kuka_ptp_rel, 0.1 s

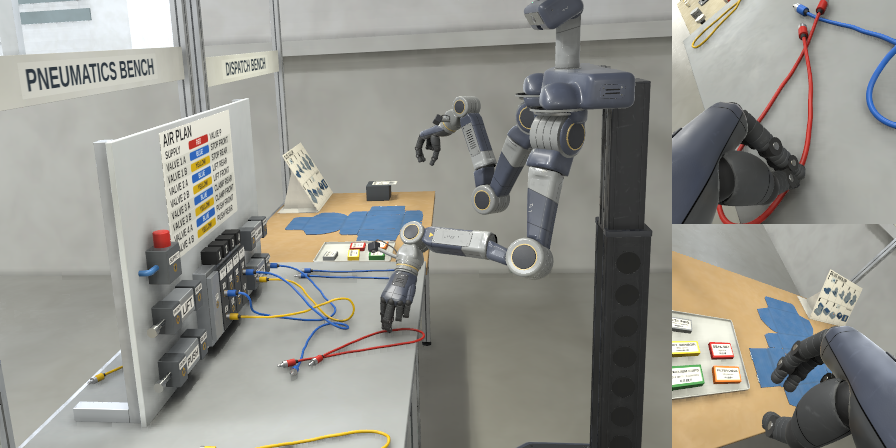R joints 31 34 10 121 -3 -106 -6, 412 -458 1151, 16 -13 -98, 77 -60 21, 27, tips 15 26 124, 24 68 126, 6 68 125, -10 40 66, -21 39 59. L joints 44 24 -70 82 -17 -91 104, 492 280 856, 15 0 -99, -22 -97 -3, 0, tips 15 -43 125, 25 -45 124, 9 -52 126, -10 -43 56, -22 -42 51. Torso joints 691. Base. Camera 324 2021 1557, 16 -96 -24, -99 -15 -5

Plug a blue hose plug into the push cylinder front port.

L: PTP_REL {A1 -4.90, A2 0.98, A3 0.93, A4 -1.17, A5 1.25, A6 -2.05, A7 3.28}
